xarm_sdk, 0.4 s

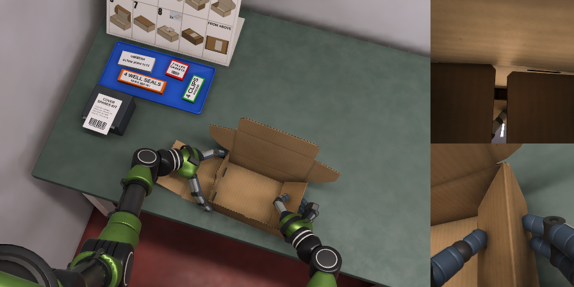R 514 -118 909, 72 15 -68, -8 -95 -29, 34, tips 0 -22 145, 12 26 146, -12 33 146. L 516 95 880, -6 -83 -55, 100 -8 1, 126, tips 0 85 139, 12 -87 139, -12 -89 138. Base. Camera 140 -11 2218, 34 11 -94, 30 -95 0
right.set_servo_cartesian([513.6, -117.6, 909.5, -156.8, -42.7, -20.9])
right.set_gripper_position(232)
right.move_thumb(0.0, -22.3, 144.7)
right.move_index(11.5, 25.6, 146.1)
right.move_middle(-11.5, 32.8, 146.0)
left.set_servo_cartesian([515.9, 95.4, 880.5, 179.4, 56.3, 84.9])
left.set_gripper_position(850)
left.move_thumb(0.0, 85.0, 138.5)
left.move_index(11.5, -86.8, 138.7)
left.move_middle(-11.5, -88.7, 137.6)
base.move(0.0, 0.0, 0.0)

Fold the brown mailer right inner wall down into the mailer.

right.set_servo_cartesian([504.5, -128.8, 898.9, -174.9, -49.6, -8.5])
right.set_gripper_position(0)
right.move_thumb(0.0, 5.1, 133.8)
right.move_index(11.5, -3.7, 136.7)
right.move_middle(-11.5, 8.7, 140.3)
left.set_servo_cartesian([515.8, 94.0, 880.3, 179.3, 56.3, 84.7])
left.move_thumb(0.0, 79.0, 142.4)
left.move_index(11.5, -85.7, 139.5)
left.move_middle(-11.5, -78.8, 141.5)
base.move(-0.1, 0.0, 0.0)
